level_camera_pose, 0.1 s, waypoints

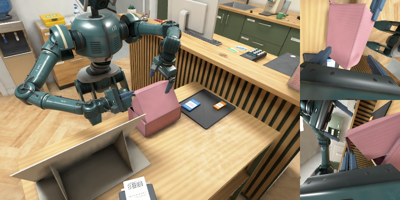R -77 549 735, 81 0 59, 30 87 -40, 2. L 54 500 760, -17 97 18, -60 -25 76, 110. Base. Camera 728, 1 62 78, 100 -2 0
R481637434581500559530587460002 L514625440483597518440475576110 B500500500

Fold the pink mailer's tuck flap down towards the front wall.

R481638434581500559530586459000 L510634440483597515438477575110
